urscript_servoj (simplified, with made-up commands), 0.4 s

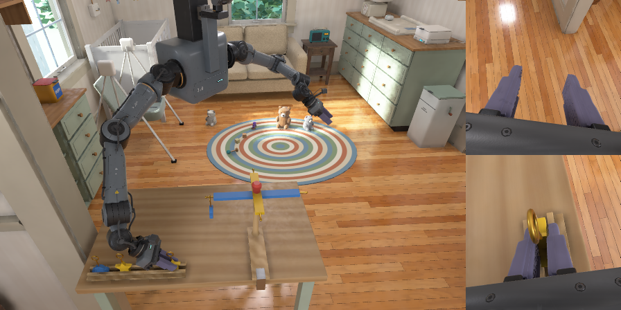R joints 55 71 -89 45 -28 52 -136, 495 -639 40, 53 47 -71, 67 -74 0, 15. L joints 11 66 -22 119 -40 -62 -69, 529 425 157, 71 32 -63, 41 -91 0, 52. Torso joints 388. Base. Camera 1071 -949 937, -54 60 -58, 76 65 -3
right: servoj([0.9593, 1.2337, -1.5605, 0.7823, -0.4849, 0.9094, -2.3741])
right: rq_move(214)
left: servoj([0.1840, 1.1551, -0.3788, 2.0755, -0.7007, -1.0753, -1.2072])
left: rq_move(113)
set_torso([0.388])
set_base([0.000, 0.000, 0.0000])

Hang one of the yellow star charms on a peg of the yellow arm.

right: servoj([1.0554, 1.2933, -1.5513, 0.9131, -0.5692, 0.8138, -2.3490])
right: rq_move(255)
left: servoj([0.1851, 1.1553, -0.3784, 2.0740, -0.7011, -1.0741, -1.2080])
set_base([0.000, 0.000, -0.0003])
